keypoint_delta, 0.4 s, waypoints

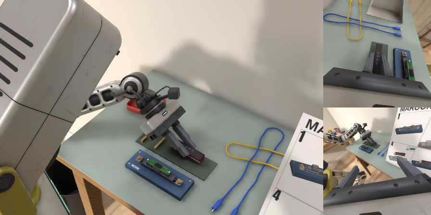R 148 560 204, -14 41 90, 99 0 15, 110. L 43 726 612, 62 61 -49, -62 0 -78, 19. Base. Camera 759, -2 69 73, 100 3 0

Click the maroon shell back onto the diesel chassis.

L460457466506500507495500495 B500500500
